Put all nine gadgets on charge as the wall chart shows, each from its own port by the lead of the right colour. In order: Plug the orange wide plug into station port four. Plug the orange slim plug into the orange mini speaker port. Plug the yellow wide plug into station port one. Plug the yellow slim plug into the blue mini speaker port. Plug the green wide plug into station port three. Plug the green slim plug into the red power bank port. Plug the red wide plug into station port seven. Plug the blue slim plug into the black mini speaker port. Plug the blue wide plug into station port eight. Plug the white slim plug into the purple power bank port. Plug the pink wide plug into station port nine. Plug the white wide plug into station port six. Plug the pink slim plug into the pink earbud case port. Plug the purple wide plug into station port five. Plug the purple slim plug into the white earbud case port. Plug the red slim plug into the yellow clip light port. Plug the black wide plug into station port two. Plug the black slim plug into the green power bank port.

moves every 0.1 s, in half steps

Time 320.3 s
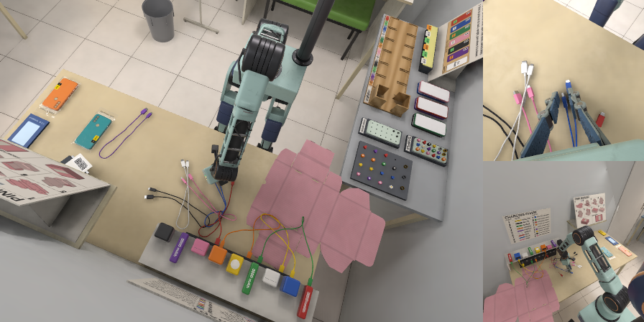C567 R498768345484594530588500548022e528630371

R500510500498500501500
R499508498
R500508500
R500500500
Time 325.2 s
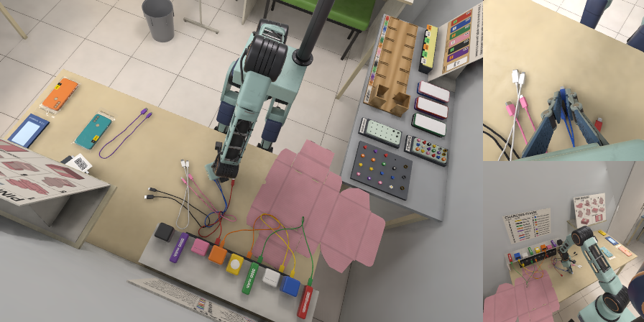C567 R501770349486594531591500540011e530630371

hold
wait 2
R498476492500496500500
R492452482499488498500
R483434471499474498500
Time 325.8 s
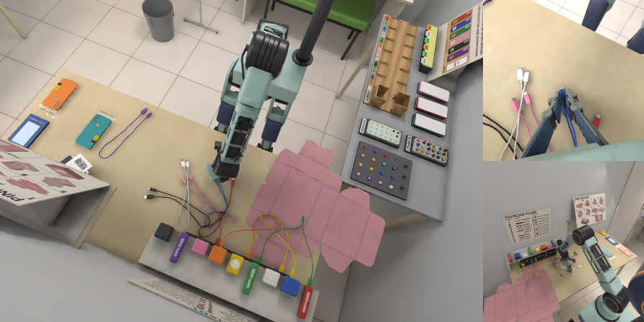C567 R500765348485594530590500544011e530627373

R475428461502458499500
R474440462503442501500
R474456462501430502500
R474468467500428500500e494474526
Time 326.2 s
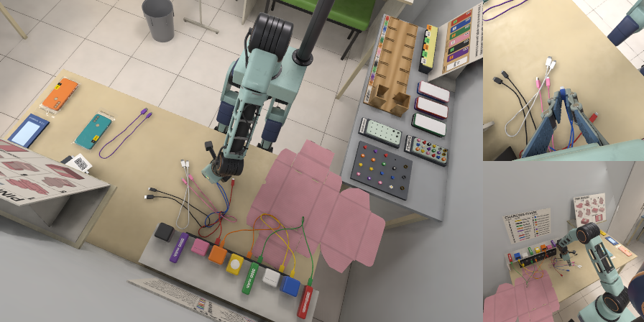C567 R495752340474594522564500577011e531620379

R471468466500426500500e488474530
R469470462500426500500
R471472461500426500500
R471474461500426500500
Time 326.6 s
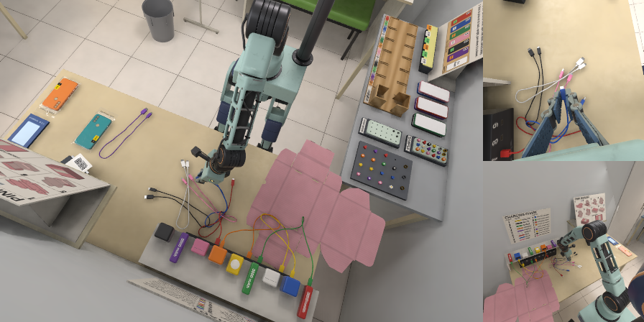C567 R488746332466594505514499599011e528615385

R469476458499426498500
R466480457500428500500
R466484453500426500500
R467488450500426500500
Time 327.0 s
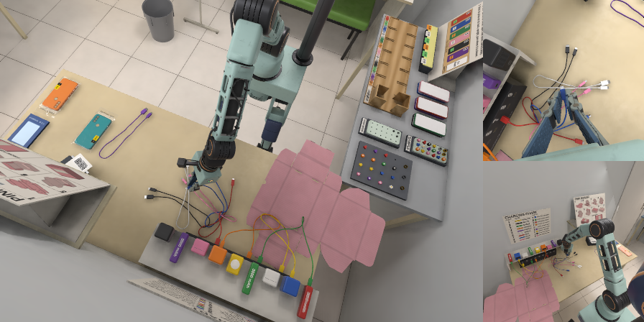C567 R482741322469594487459500591011e520613391

R465492447499426498500e420516530
R465496447499426498500e409526530
R463496443497428499500e407538526
R464500438497440499500e416552514
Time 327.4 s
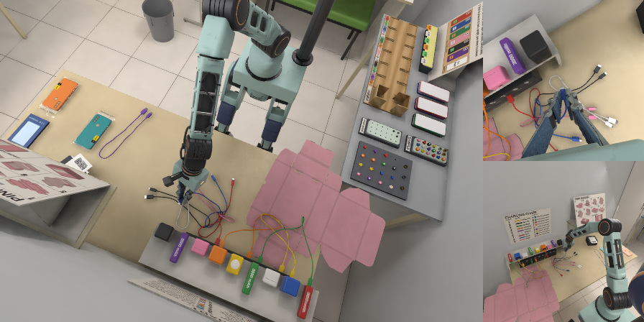C567 R474739310481594472417500556011e502619396

R466504437500458500500e434558497
R475504450500476500500
R487502470
R494500485
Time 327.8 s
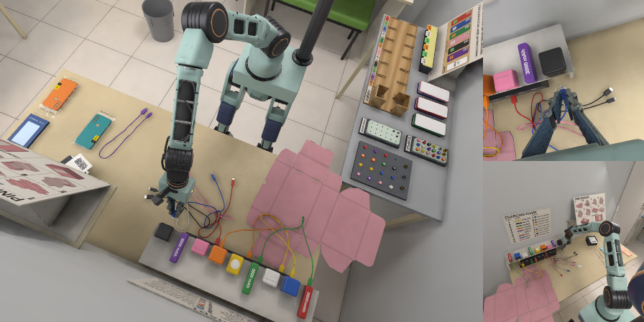C567 R469740299488594468408501538011e492628395

R496502489
R497502490
R497502495
R498500497
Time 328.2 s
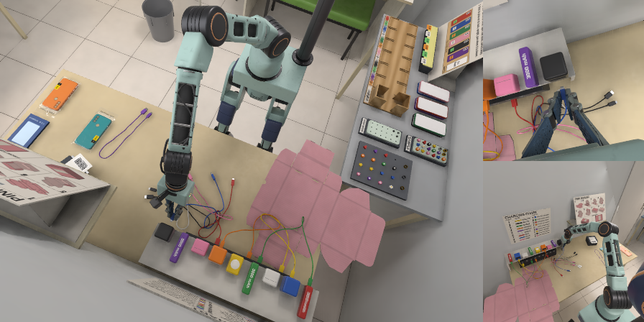C567 R468740297487594468408501538011e492630393

hold
hold
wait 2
R499500498
R499498494
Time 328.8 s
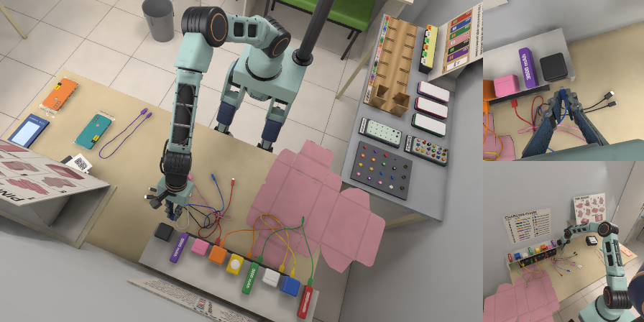C567 R468740296487594468408501538011e492630393

R499496491
R498496489499500503500
R498496489
R497498490
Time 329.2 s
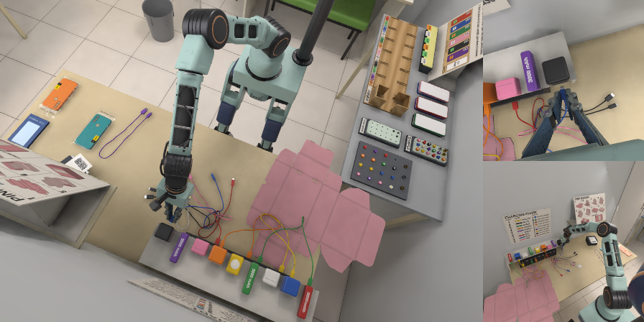C567 R467739294486594468408500538011e493631392

R497500490
R497500490
R497500490
R497500490
